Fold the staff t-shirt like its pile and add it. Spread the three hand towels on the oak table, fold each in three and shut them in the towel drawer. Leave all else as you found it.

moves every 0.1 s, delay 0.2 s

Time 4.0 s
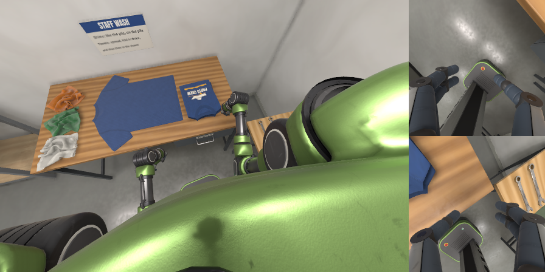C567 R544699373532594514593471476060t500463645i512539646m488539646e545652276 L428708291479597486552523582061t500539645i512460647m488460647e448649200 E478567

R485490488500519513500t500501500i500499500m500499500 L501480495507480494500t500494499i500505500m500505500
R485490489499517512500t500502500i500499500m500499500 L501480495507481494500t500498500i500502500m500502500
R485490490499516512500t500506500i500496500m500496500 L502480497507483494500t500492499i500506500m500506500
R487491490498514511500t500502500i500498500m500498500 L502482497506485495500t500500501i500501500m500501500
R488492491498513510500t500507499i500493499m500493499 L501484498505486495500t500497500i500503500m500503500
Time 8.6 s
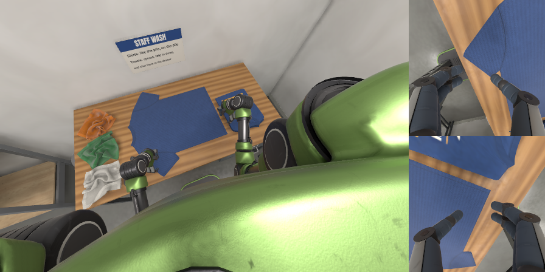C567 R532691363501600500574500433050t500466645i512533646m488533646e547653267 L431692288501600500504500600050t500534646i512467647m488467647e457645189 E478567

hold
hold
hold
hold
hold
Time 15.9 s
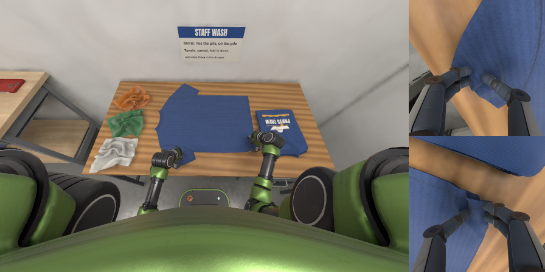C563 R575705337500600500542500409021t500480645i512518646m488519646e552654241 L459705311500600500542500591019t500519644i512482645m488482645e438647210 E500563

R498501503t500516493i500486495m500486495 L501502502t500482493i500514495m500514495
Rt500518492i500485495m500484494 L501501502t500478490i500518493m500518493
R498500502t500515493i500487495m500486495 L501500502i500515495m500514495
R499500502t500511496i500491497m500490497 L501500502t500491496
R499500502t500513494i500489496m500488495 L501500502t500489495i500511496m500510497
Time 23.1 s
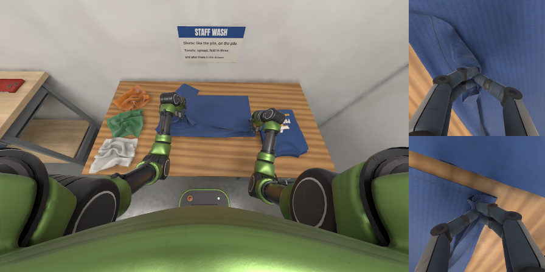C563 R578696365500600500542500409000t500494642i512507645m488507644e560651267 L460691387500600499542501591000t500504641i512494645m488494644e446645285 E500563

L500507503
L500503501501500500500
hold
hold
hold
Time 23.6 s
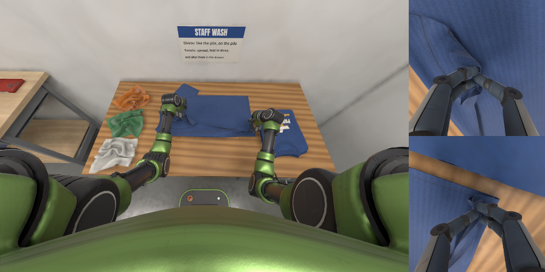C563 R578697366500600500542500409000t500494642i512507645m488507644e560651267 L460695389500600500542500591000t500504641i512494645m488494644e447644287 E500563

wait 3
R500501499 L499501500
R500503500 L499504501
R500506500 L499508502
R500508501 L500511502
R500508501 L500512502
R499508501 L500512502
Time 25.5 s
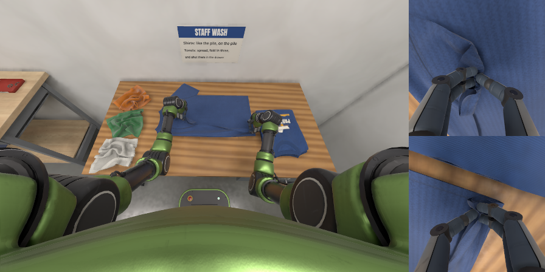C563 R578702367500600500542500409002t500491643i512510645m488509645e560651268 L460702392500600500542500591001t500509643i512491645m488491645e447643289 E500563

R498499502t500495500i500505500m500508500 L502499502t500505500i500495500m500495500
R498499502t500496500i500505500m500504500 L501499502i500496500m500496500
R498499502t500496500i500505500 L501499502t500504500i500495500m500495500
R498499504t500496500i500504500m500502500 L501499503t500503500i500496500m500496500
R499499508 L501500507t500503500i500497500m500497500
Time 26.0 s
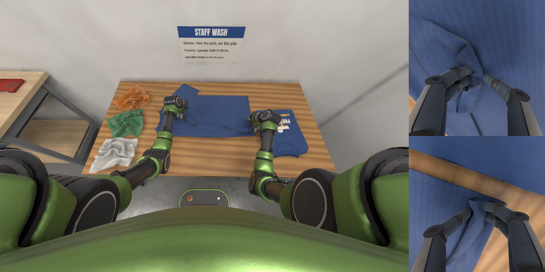C563 R577702368500600500542500409024t500479645i512519647m488522647e561651269 L461703393500600500542500591022t500520646i512481646m488482646e447642290 E500563

R500499514t500497500i500503500m500503500 L501500511t500503500i500497500m500497500
R500499518m500502500 L500500515
R500499520t500498500i500503500m500502500 L500499516t500502500i500498500m500497500
R500499520 L500500516m500498500
R501499520t500498500i500502500m500502500 L500499516t500502500i500498500m500498500
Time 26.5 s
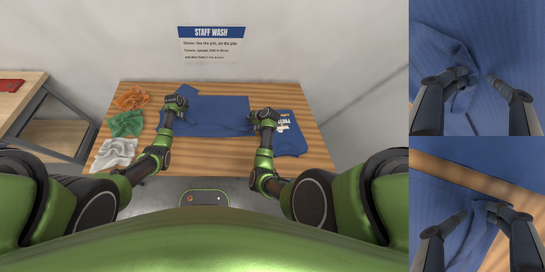C563 R577702373500600500543500409033t500474645i512524647m488524647e561650273 L461703397500600500542500591031t500525646i512476646m488477646e447640295 E500563

R500498520t500499500 L500499516
R500498520t500499500i500501500m500502500 L500499515t500502500i500498500m500498500
R500497520t500499500i500501500 L500498516m500499500
R500497520t500498500i500502500 L499497516t500502500i500498500m500498500
R500496520i500501500 L499496516m500499500
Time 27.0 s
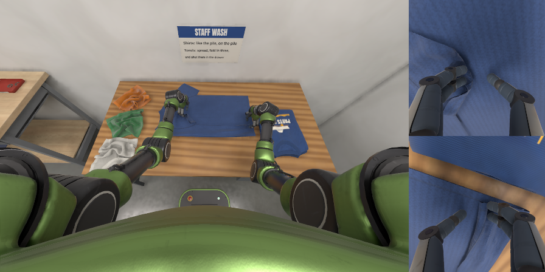C563 R577702381500600500542500409037t500473645i512526647m488527647e563647281 L461703404500600500542500591036t500527646i512474647m488474647e448634302 E500563

R499494520t500498500i500502500m500502500 L499494516t500503500i500497500m500498500
R498487519t500498500i500502500 L496487515t500502500m500498500
R496478517t500498500i500503500m500503500 L492478515t500502500i500497500m500497500
R494466512i500502500 L488466512m500498500
R491457507 L485457508i500499500
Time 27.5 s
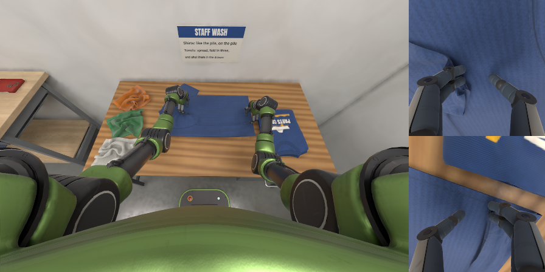C563 R577701390500600500542500409042t500470645i512529647m488529647e564643289 L461701410500600500542500591042t500530646i512471647m488471647e448628310 E500563

R489450501 L485451503
R487448497 L485449500
R488453493 L488453499
R489461492 L490460499
R493475493 L494473499
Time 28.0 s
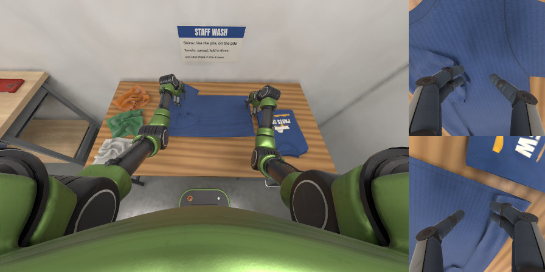C563 R573684393500600500542500409045t500469645i512530647m488531647e563641292 L456685414500600500542500591045t500531646i512469647m488470647e446626311 E500563

hold
R499495498
hold
hold
hold
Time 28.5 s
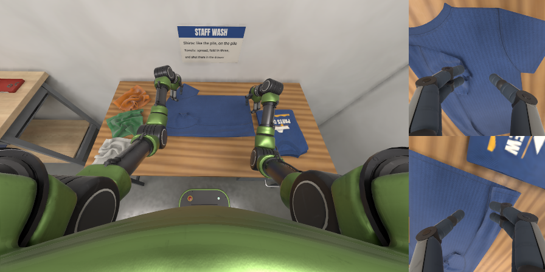C563 R571674391500600500542500409045t500469645i512530647m488531647e563641293 L453674414500600500542500591045t500531646i512469647m488470647e444626312 E500563

B502500500
B508500500
B516499500
B525499500
B533499499
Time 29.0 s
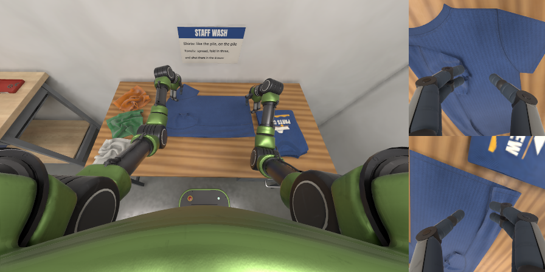C563 R571673391500600500542500409045t500469645i512530647m488531647e563641294 L453674415500600500542500591045t500531646i512469647m488470647e444626313 E500563

B539499499
B544498499
B547498500
B549498500
B550498500
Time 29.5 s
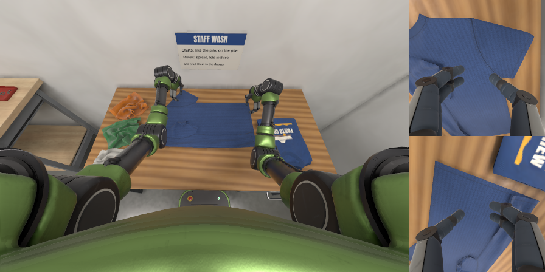C563 R571674391500600500543500409045t500469645i512530647m488531647e563641290 L453674415500600500542500591045t500531646i512469647m488470647e444625309 E500563

B549498499
B546499499
B541499499
B536499500
B529499500
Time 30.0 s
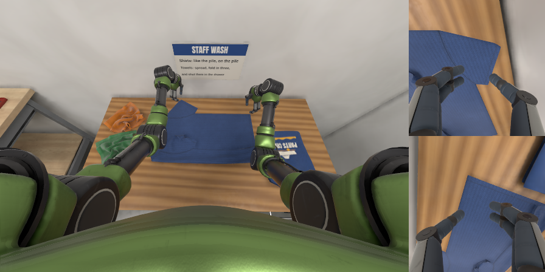C563 R570674391500600500543500409045t500469645i512530647m488531647e563641289 L453674414500600500542500591045t500531646i512469647m488470647e444626308 E500563

B522499500
B513499500
hold
hold
R500498497 B500500500
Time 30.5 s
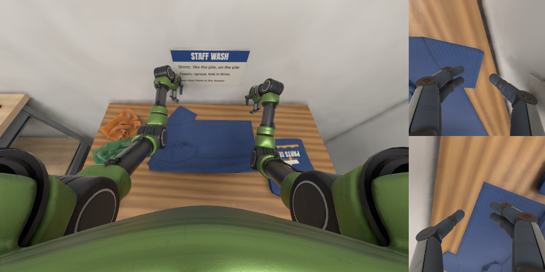C563 R571674390500600500543500409045t500469645i512530647m488531647e563641291 L453674413500600500542500591045t500531646i512469647m488470647e444626310 E500563

R500502497500501500500 L499502498
R502507497500502500500 L498507500
R503511494499503500500 L498512499
R505513491499504500500 L497513497500499500500
R506515487500505500500 L497516495499499500500
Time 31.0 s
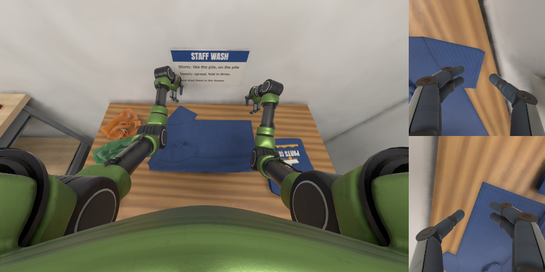C563 R571675390500600500541500409045t500469645i512530647m488531647e563641292 L453675414500600500542500591045t500531646i512469647m488470647e444626312 E500563

R506518486500506500500 L496518494
R507522485499506500500 L496522495499499500500
R507526486499507500500 L496526495499498500500
R506528487499508500500 L497529496
R505529489499508500500 L497529496499498500500
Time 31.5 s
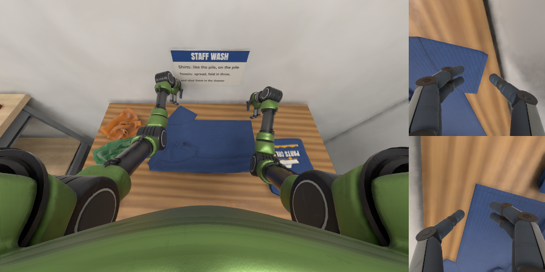C563 R574683386500600499534499406045t500469645i512530647m488531647e562644287 L452683413500600499541501591045t500531646i512469647m488470647e444627311 E500563

R504530490499508499500 L497528497
R503529492499508499500 L498528497
R502528494499508499500 L499526498500499500500
R501525496500506500500 L499524498
R501522498500504500500 L500520498500499500500
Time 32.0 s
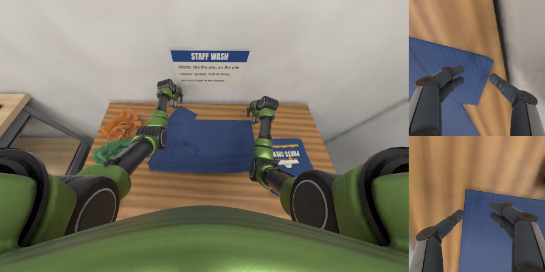C563 R576695382500600497523497403045t500469645i512530647m488531647e562646282 L451696412500600497539503592045t500531646i512469647m488470647e444627311 E500563

R500519498 L500518498
R500515499 L500514498
R500511499 L500510499
R500507499 L499506499
hold
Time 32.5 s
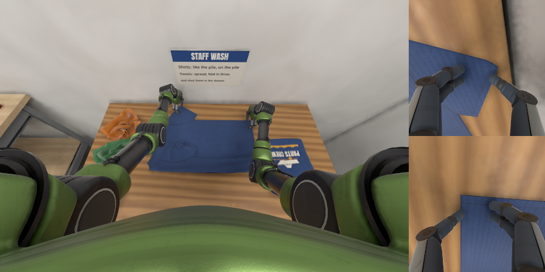C563 R576704381500600497519497402045t500469645i512530647m488531647e561647281 L450704412500600497538503592045t500531646i512469647m488470647e444624313 E500563

hold
Lt500501500
hold
L500500498
hold
Rt500499500
R499500499 Lt500502500
L500501498
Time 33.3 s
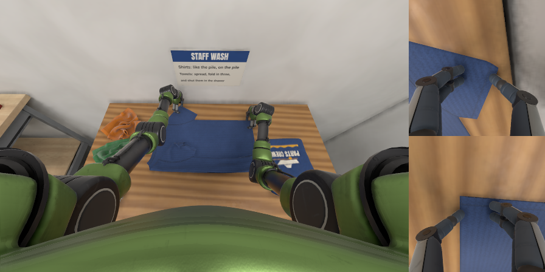C563 R576705381500600497519497402045t500469645i512531647m488531647e561647281 L451705412500600497538502592045t500531645i512469647m488470647e444623314 E500563

R499501499t500503500i500498500m500497500 L499501497t500497500i500502500m500502500
R500501498t500508499i500494499m500493499 Lt500492499i500506499m500506499
R500501497t500515496i500488497m500488497 L499501496t500485496i500512497m500512497
R500500496t500522493i500483495m500482495 L499501495t500478492i500518495m500518495
R500499496i500485496m500485496 L498500495t500481494i500516496m500516496
R501499496t500508498i500492499m500492498 Lt500491498i500509499m500508499
Rt500499502i500498501m500498501 L498498496t500500502i500502501m500502501
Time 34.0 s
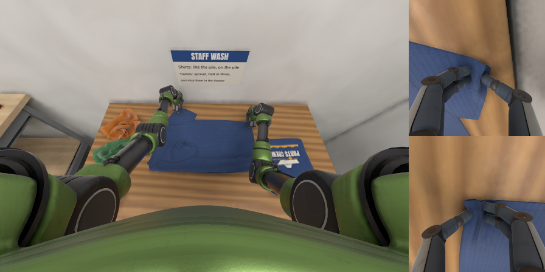C563 R576705380500600497519497402013t500487641i512517643m488516644e561647280 L450706411500600497538503592012t500513640i512484643m488484643e444624313 E500563

R501499497t500496504i500501502m500501502 L499498496t500504504i500499502m500499502
R500499497t500496503i500502502m500502502 L499499496t500504504i500498502m500498502
R500499496t500494503i500504502m500504502 L499499496t500507503i500496502m500496502
R500499496t500493503i500505502m500505502 L499499496t500508503i500494502m500495502
R500500496t500494502m500505502 L498499496t500508503i500494502m500494502
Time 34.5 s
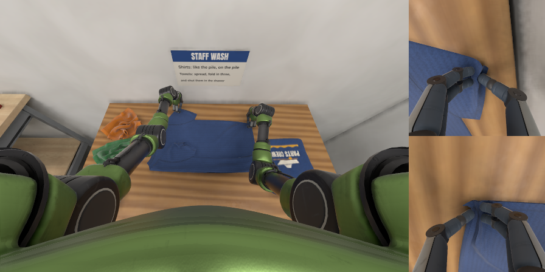C563 R576705379500600497519497402010t500487643i512514645m488514645e561648279 L450705410500600497538503592008t500512643i512487645m488487645e443626312 E500563

R500500496t500498501i500501501m500502501 L498500496t500505502i500498501m500498501
R500500496i500501501 L498500496t500503502
Rt500506498i500496499m500496499 L499501496t500499500i500502500m500502500
R501500497t500514495i500491497m500490497 L499501496t500491497i500507498m500507498
R501500496t500520491i500485494m500484494 L499501495t500482492i500513495m500513495
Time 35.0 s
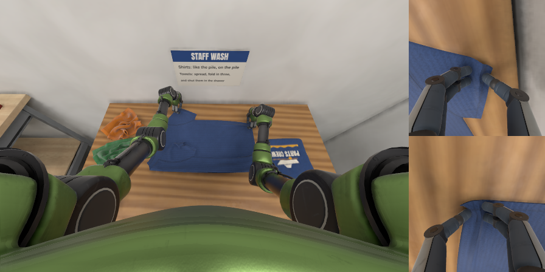C563 R577705378500600497519497402019t500481645i512517646m488517646e561648278 L449705409500600497538502592018t500518645i512483646m488483646e443627311 E500563

Rt500519490i500484493m500484493 L498500495t500478489i500517493m500517493
R500499496t500515493i500487495m500486494 L498499495t500483491i500514494m500514494
R500499496 Lt500488494
R500499496 L499499496t500487494m500511496
R501499497t500515492i500487495m500485494
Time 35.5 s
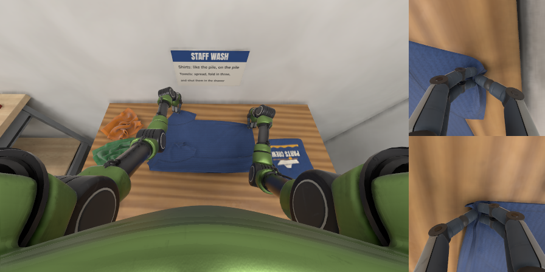C563 R577705377500600497519497402000t500493641i512509644m488510644e561648277 L449705408500600497538503592000t500505640i512492643m488493643e443629309 E500563

R501499497t500516492 L499499497i500513495m500512495
Lt500487493
Ri500487494 Lt500486493
Rm500485493
Rt500517491 Lm500513494
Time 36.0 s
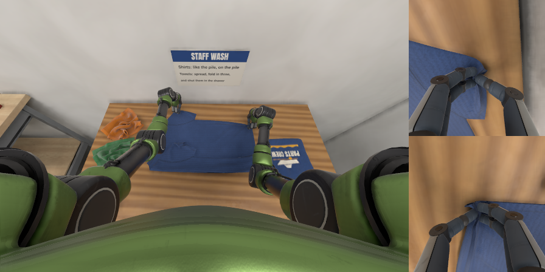C563 R577705376500600497519497402000t500492642i512509644m488510645e561649276 L449705407500600497538503592000t500505641i512492644m488493644e443630308 E500563

Li500514494
Lt500485492
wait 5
L500496497
R500498499 L500492496
R500497498 L500488495501500500500
R500496497501500500500 L500485495
R500495497 L500482494
R499494497501500500500 L499480493501500500500
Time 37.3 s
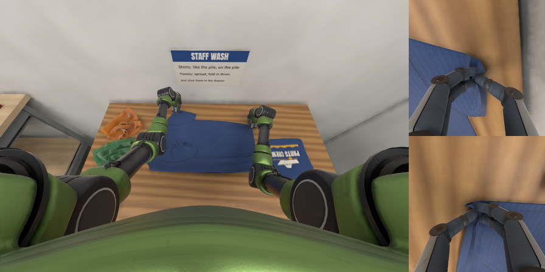C563 R577705376500600497519497402000t500493642i512509644m488510645e561649276 L449703406500600497538502592000t500505641i512492644m488493644e443631306 E500563

R500494497501500500500 L500478491502500500500
R500493496 L500476489
R500493495501500500500 L500475487
R500493495502500500500 L500472485501500500500
R500492495 L500470482
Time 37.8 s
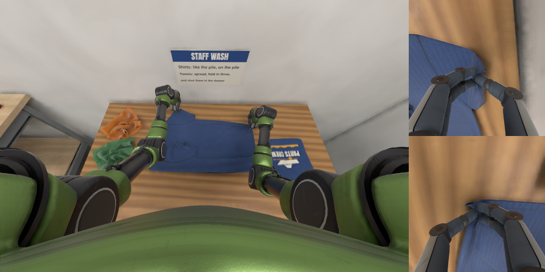C563 R577703375500600498519498402000t500493642i512509644m488510645e561649274 L449695403500600500538500592000t500505641i512492644m488493644e443635301 E500563

R500492494 L500468478
R500491493 L500468475
R500492493 L500470473
R500492493 L500474472
R500492493 L500478470
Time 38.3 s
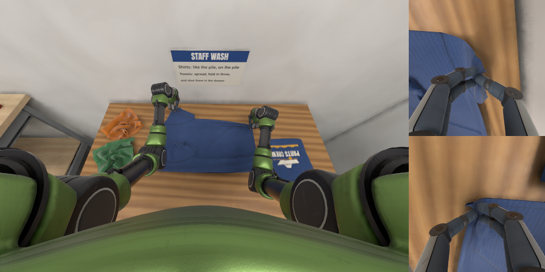C563 R577700373500600500519500402000t500493642i512509644m488510645e560650272 L449682395500600501538499592000t500505641i512492644m488493644e443640294 E500563

R500493492 L500482468
R501493491 L500484466
R500495491 L500487464
R500495491 L500488462
R500496490 L500490461
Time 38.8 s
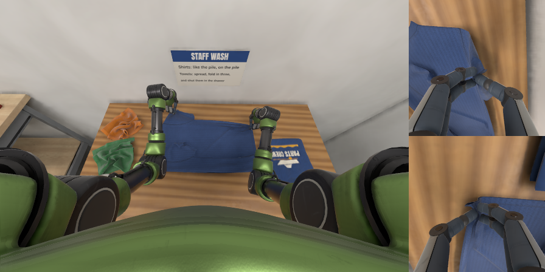C563 R577697370500600500519500402000t500493642i512509644m488510645e560651270 L449674383500600501538499592000t500505641i512492644m488493644e443645285 E500563

R501496490 L500491460
R501497490 L500494460
R500497489 L500497461
R500498489 L500500461
R500498489 L500504461
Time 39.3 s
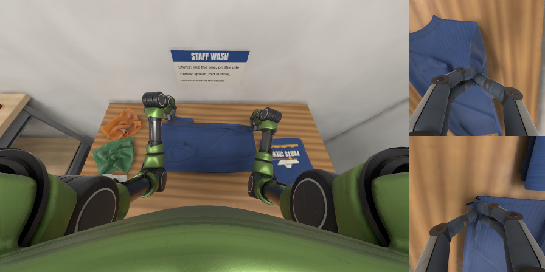C563 R578696367500600500519500402000t500493642i512509644m488510645e559651267 L449670367500600501538499592000t500505641i512492644m488493644e443650273 E500563

R501499490 L500507461
R501500490 L500510461
R500501490 L500513462
R500502490 L500516462
R500503490 L500517464
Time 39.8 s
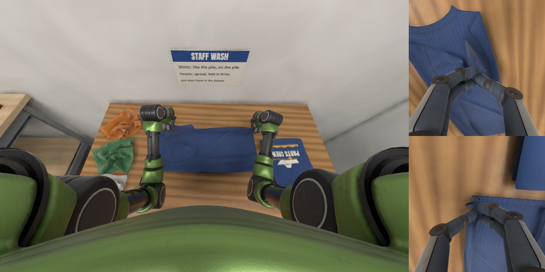C563 R578695363500600500519500402000t500493642i512509644m488510645e559652263 L450673351500600501538499592000t500505641i512492644m488493644e444653258 E500563

R500503490 L500518466
R500504490 L500519469
R500504491 L499521472
R500504492 L499523475
R500504493 L499524478
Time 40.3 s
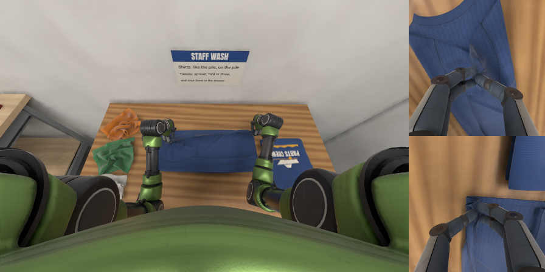C563 R578697359500600500519500402000t500493642i512509644m488510645e558653260 L450680338500600500538500592000t500505641i512492644m488493644e444654241 E500563

R500504493 L500524480
R500504493 L500524483
R500504494 L500523485
R500504495 L500521487
R500503496 L500519489
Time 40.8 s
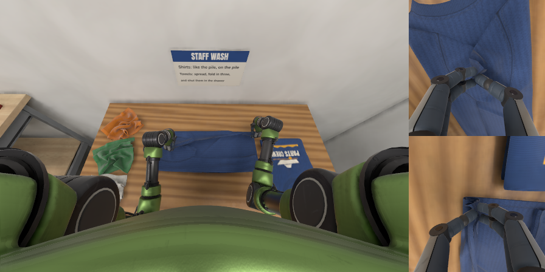C563 R578699357500600500519500402000t500493642i512509644m488510645e557653257 L450690329500600500538500592000t500505641i512492644m488493644e444653229 E500563

R500503496 L500517491
R500502497 L500514492
R500502497 L500512494
hold
hold
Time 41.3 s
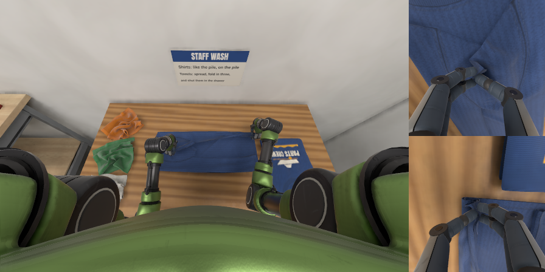C563 R578700355500600500519500402000t500493642i512509644m488510645e557653256 L450698326500600500538500592000t500505641i512492644m488493644e444651224 E500563

hold
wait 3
R500500498 L499501497
R499501497 L499502495
R499502495 L500503493
R499503494 L500503492
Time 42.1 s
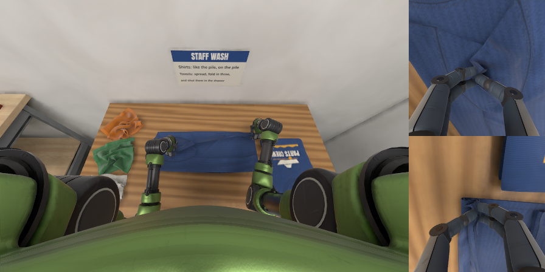C563 R578701355500600500519500402000t500493642i512509644m488510645e557653255 L450700325500600500538500592000t500505641i512492644m488493644e444651222 E500563

R499503494 L500503492
R499503494 L500504491
R499503495 L500504492
R499503495 L500503493t500486493m500512495
Rt500516491 Lt500488494i500512495m500510495
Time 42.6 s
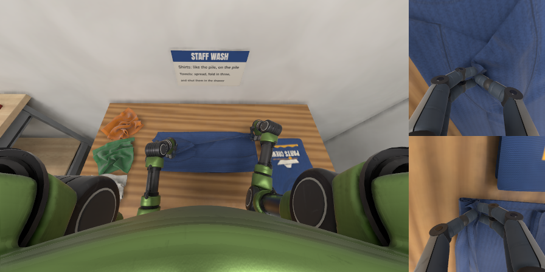C563 R578702353500600500519500402000t500493642i512509644m488510645e556654254 L450701322500600500538500592000t500505641i512492644m488493644e444650219 E500563

Rt500514493i500489495m500487494 Lt500489495i500511496m500510496
Rt500510496i500492497m500490496 L500500498t500494498i500507498m500506498
Rt500508497i500493498m500491497 Lt500504501i500499500m500498500
Rt500505498i500496498m500494498 L499500497t500510504i500494502m500493502
R500499498t500496501i500503500m500502500 Lt500512504i500492502m500491502
R500499497t500490503i500508501m500507501 L498500496t500511503i500492502m500491502
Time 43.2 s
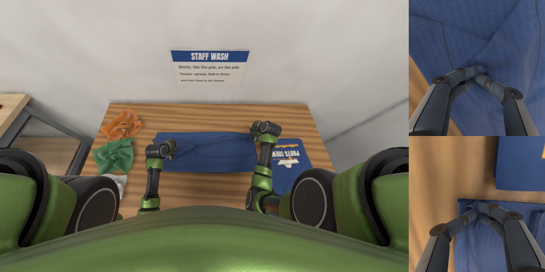C563 R578703352500600500519500402000t500492642i512509645m488510645e556654253 L450702321500600500538500592000t500507642i512491645m488492645e444650218 E500563

R501499496t500489503i500508502m500508501 L498500496t500506501
R501500496t500488502i500508501m500508501 L498500496t500504500i500495500m500495500
R501500495t500494501i500505501 L499499496
Rt500496500i500505500m500505500 L499499496t500504500i500496500m500496500
R500499495t500498500i500504500m500504500 L499499495i500497500
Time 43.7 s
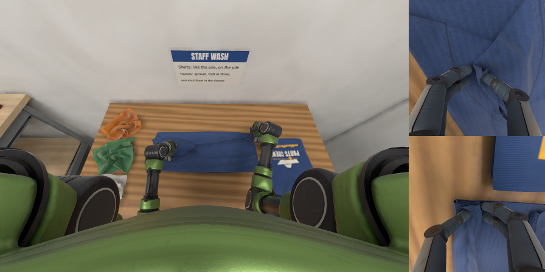C563 R578703351500600500519500402022t500479645i512518646m488518646e556654252 L449702319500600500538500592021t500520646i512482647m488482647e444649217 E500563

R499499490t500498500 L500500491t500503500i500497500m500497500
R498499485t500498500i500502500m500502500 L501500488
R497499481 L503500484
R496499479t500499500i500501500m500501500 L503500483t500501500i500499500m500499500
R496499479 L503500483m500499500
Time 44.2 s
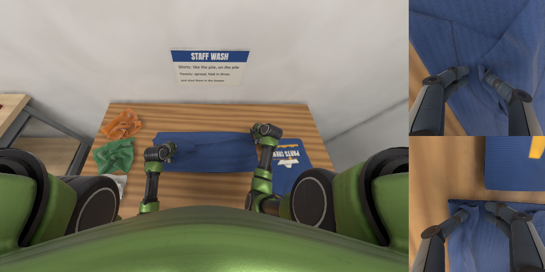C563 R578703348500600500519500402030t500476646i512523646m488523646e555654249 L450702316500600500538500592029t500524646i512478647m488478647e444649214 E500563

R497500479t500499500i500501500m500501500 L503500483t500501500i500499500m500499500
R498500480 L502500483m500499500
R498500479t500499500i500501500m500501500 L502500483t500501500i500499500m500499500
R498499479 L502500483
R498498479i500501500m500501500 L502499483t500501500i500499500m500499500
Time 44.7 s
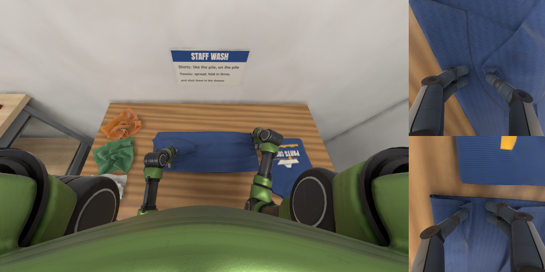C563 R577703340500600500519500402032t500475646i512524646m488524646e552654242 L451702310500600500538500592031t500525646i512477647m488476647e443646208 E500563

R498498479 L502498483
R499497480t500499500i500501500m500501500 L501497483t500501500i500499500m500499500
R499497480 L501497483
R498495480t500497500i500503500m500503500 L500495484t500503500i500497500m500497500
R494486481500498500500t500497500m500503500 L499488488i500497500m500497500
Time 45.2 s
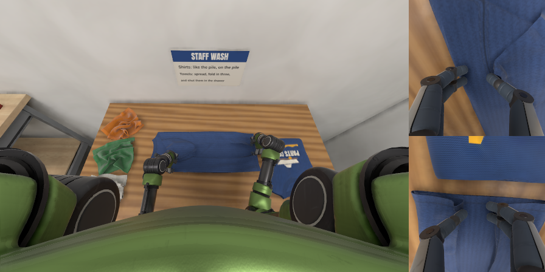C563 R576702331500600500519500402034t500474646i512525647m488525646e549653234 L452702303500600500538500592034t500526646i512475647m488475647e442643201 E500563

R488475484500495500500t500496500i500504500m500504500 L497480494i500497500m500497500
R483463493500492500500t500498500 L493472502t500503500i500497500m500497500
R479456504500489500500t500498500i500503500m500503500 L489468509i500497500m500497500
R478456516500489500500 L486469515
R480461523500490500500m500501500 L486474518
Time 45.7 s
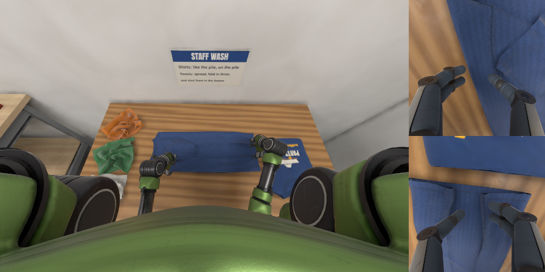C563 R572694326500600500524500403042t500470646i512529647m488529647e547652229 L451695300500600500538500592041t500530646i512471647m488471647e443641197 E500563

R487474519500493500500 L489483514
L494492508
R498495503
hold
hold
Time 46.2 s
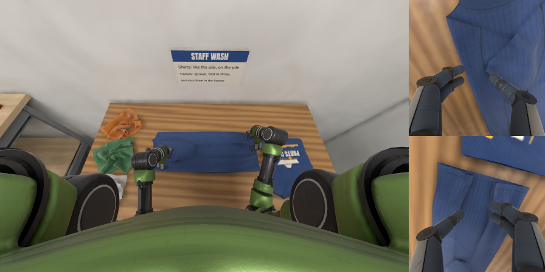C563 R566682332501600500535500406045t500469646i512531647m488530647e551653235 L446687305500600500538500592044t500531646i512470647m488470647e448644204 E500563

hold
B499497500
B496488500
B491475500
R503500498 B486463499
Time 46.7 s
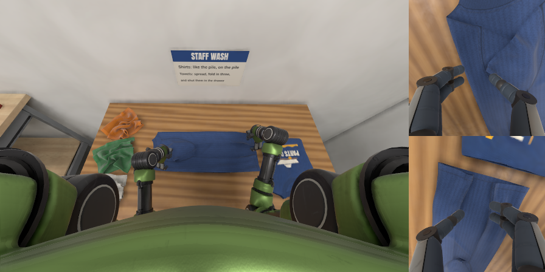C563 R566681332501600500535500406045t500469646i512531647m488530647e552653236 L446687305500600500538500592044t500531646i512470647m488470647e448644204 E500563

L506497497 B482453499
B480446499
B478443499
B478443499
B480446499
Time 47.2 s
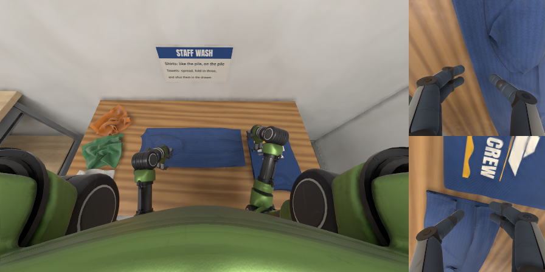C563 R566681332500600500535500406045t500469646i512531647m488530647e548653238 L446686305500600500538500592044t500531646i512470647m488470647e444644205 E500563

B483452499
B485460499
B489471500
B494484500
hold
